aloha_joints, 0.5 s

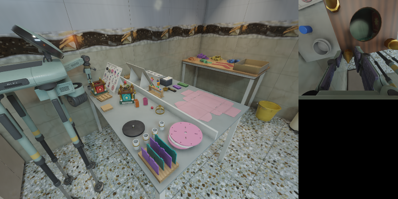R joints -115 108 74 98 72 105 28, 429 435 152, -6 2 -100, -26 -97 -1, 34. Torso joints 573. Base. Camera 179 -1041 663, 50 70 -51, 80 -60 -4
[-2.015, 1.879, 1.298, 1.717, 1.258, 1.840, 0.489, 0.28, 0.573, 0.000, 0.000, 0.000]

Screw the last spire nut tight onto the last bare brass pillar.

[-2.061, 1.898, 1.315, 1.723, 1.199, 1.764, 0.026, 0.28, 0.573, 0.000, 0.000, 0.000]
